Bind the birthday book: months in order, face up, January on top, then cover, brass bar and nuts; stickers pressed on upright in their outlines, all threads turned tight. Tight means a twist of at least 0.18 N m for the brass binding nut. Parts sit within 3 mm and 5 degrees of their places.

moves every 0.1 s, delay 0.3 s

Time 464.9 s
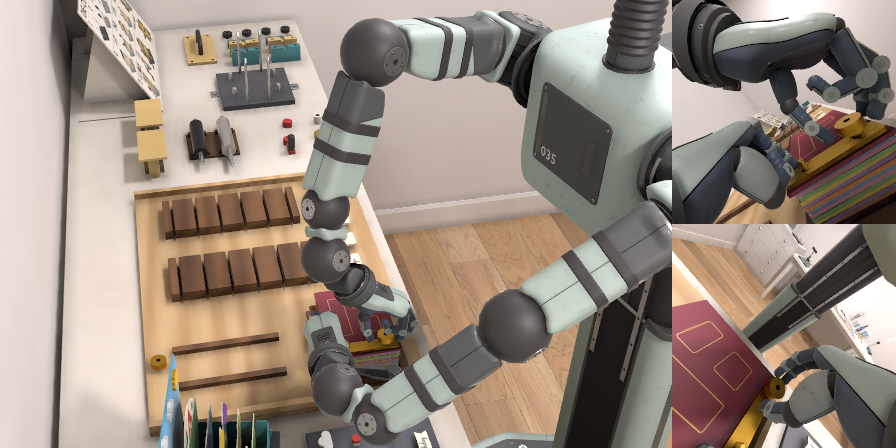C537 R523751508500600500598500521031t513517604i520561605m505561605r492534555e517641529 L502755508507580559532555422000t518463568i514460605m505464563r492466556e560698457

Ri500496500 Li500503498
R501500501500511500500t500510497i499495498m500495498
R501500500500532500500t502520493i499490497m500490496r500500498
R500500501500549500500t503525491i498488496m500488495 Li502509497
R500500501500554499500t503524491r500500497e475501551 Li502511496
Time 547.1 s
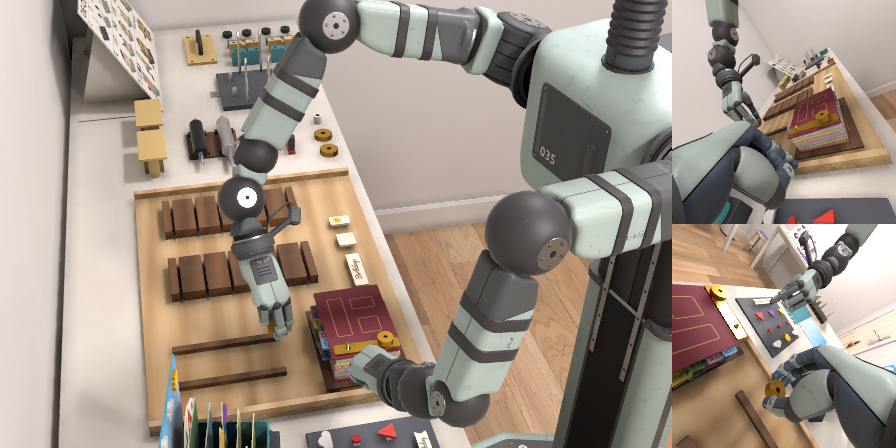C537 R483745506501600500546499411018t512523605i520553605m505555605r492536548e502645559 L519749480504593538568525431000t518463568i515461604m505464563r492466556e556652444

R522500499500482500500
R521500499500482500500r500500501e503501488
R521499499500482500500
R522499499500482500500
R521499499500482500500r500500501
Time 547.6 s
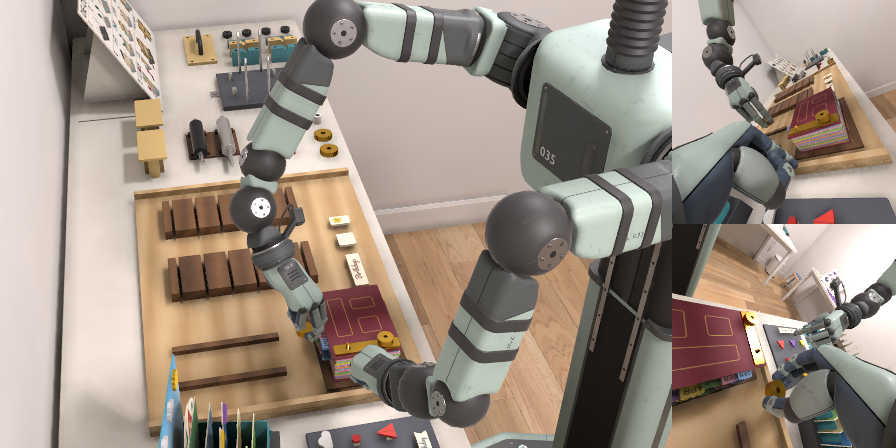C537 R495745506501600500574499432019t512523605i520554605m505555606r492535550e504643552 L519749480504593538568525431000t518463568i515461604m505464563r492466556e556652444

R521499499500482500500
R520500499500483500500
R516500500500487500500
R509499501500493500500
hold
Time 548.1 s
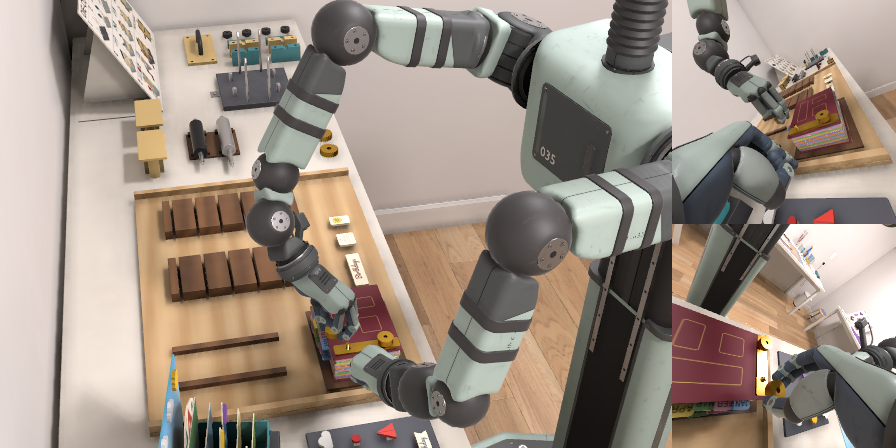C537 R505745505501600500592499461019t512523605i520554605m505555606r492535551e508642543 L519749480504593538568525431000t518463568i515461604m505464563r492466556e556652444

hold
R500500500
hold
R501501500
R502503500
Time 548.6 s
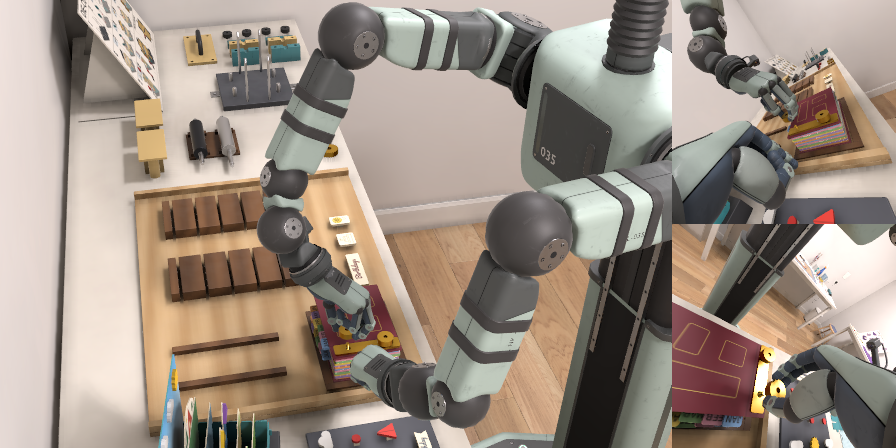C537 R508745505501600500595499470019t512523605i520554605m505555606r492535551e509641541 L519749480504593538568525431000t518463568i515461604m505464563r492466556e556652444

R503505500
R503507500
R502505500
R501502500
hold
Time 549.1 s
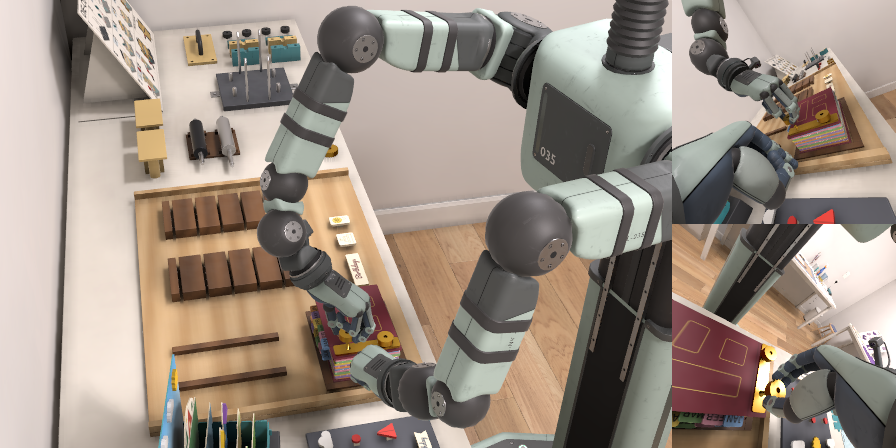C537 R509747505501600500595499470019t512523605i520554605m505555606r492535551e509643540 L519749480504593538568525431000t518463568i515461604m505464563r492466556e556652444

hold
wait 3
R501500501
hold
hold
hold
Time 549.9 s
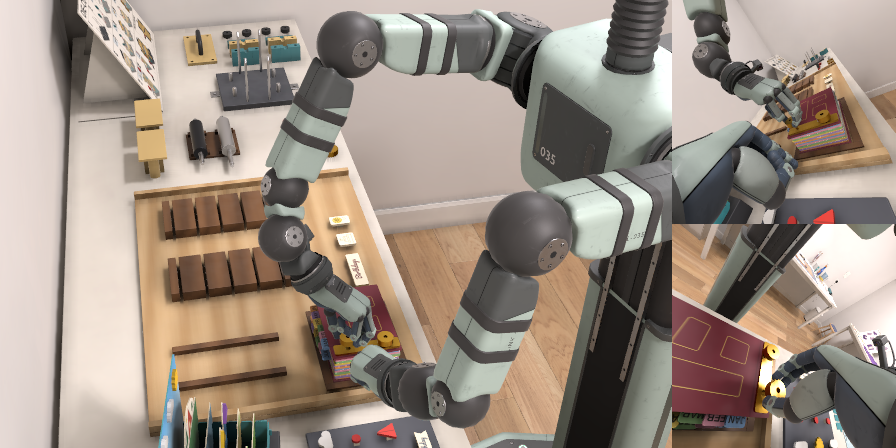C537 R509749505501600500595499470019t512523605i520554605m505555606r492535551e509644540 L519749480504593538568525431000t518463568i515461604m505464563r492466556e556652444

R501501501 L504499509502494502500
R501502501 L507498517505488504500
R501503501500499501500 L508497521506486505500
R501503501 L508498521506485505500
R501503501 L509498522506485505500
R501503500 L509498522506485505500
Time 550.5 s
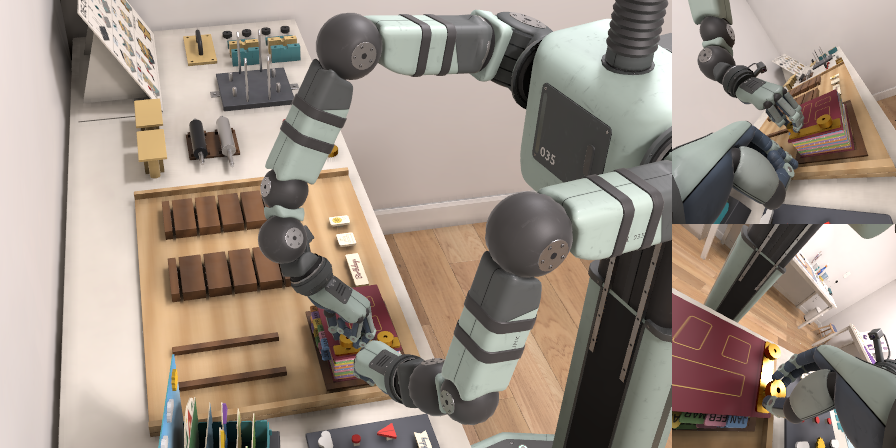C537 R509750505500600500595500470019t512523605i520554605m505555606r492535551e509645540 L521748486494590543576532443000t518463568i515461604m505464563r492466556e556652443

R501502500 L508498522506485505500
L508498522506485506500
L508498522506484506500
L508499522506485505500e507543496
L508501524506486505500e512551496
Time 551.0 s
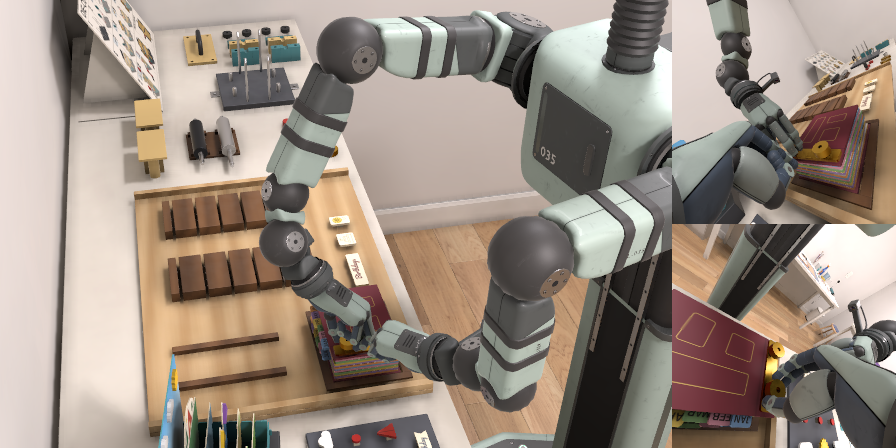C537 R509751505500600500596500471019t513523605i520554605m505555606r492535551e509646539 L524747497475584548584544468000t518463568i515461604m505464563r492466556e557663440

L507503524505487504500e516554499
Rt498505499m500496498 L504509521503491503500e515546503
L500513517501496502500e512533504
Rr500500499 L499513512e509522503
Rt499506499 L500511506e507513500
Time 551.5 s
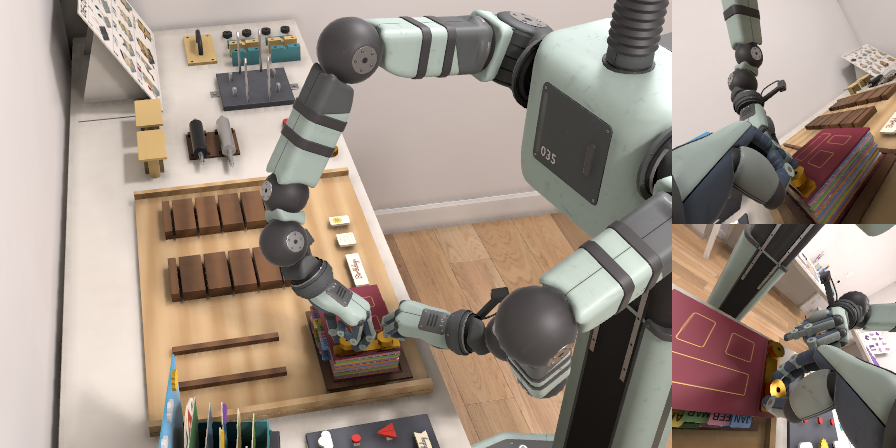C537 R509751505500600500596500471019t513523605i520554605m505555605r492535551e509646539 L526749510455576546585553496000t518463568i515461604m505464563r492466556e563689440

Rt499507498i500498499m500495498 L500510502e507509499
Rr500500498 L501510500e507508498
hold
Rt499509498i500497500m500494498r500501498
Rt500514496i500496499m500492497 L501501500
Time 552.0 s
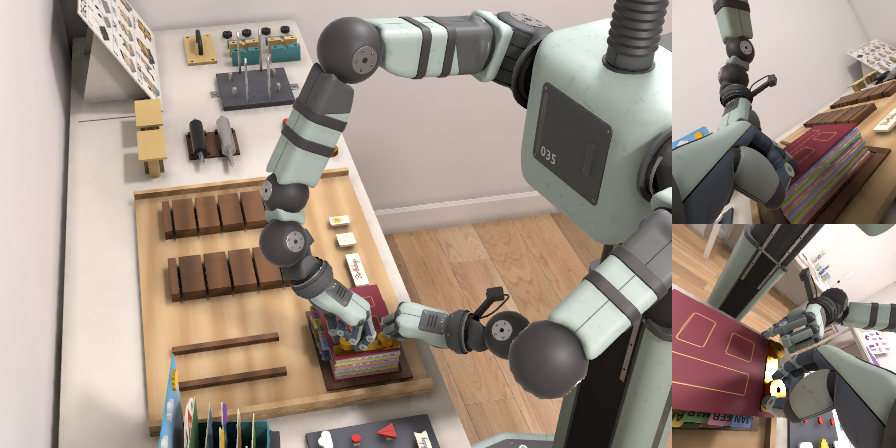C537 R509751505500600500596500471018t512523604i520553605m505555605r492535550e509646539 L526755513454576546584554497000t518463568i515461604m505464563r492466556e568697440

Rt500516495i499494499m500491497r500501499
R501500500500504500500t500514496i499496499
R500500500500523500500t499511497i499498499m500493498r500500499 Li500499500
R500501500500543500500
R500501500500552500500t499510497
R500500500500553500500t499510498e491493534
